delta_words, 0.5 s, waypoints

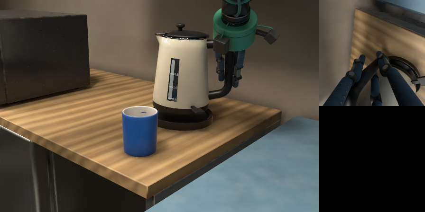R 196 216 950, 11 82 56, 40 48 -78, 34. Camera 347, 0 30 95, 100 -1 0

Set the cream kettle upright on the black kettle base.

R left 2 down 10 away 2 tipleft 2 close 34
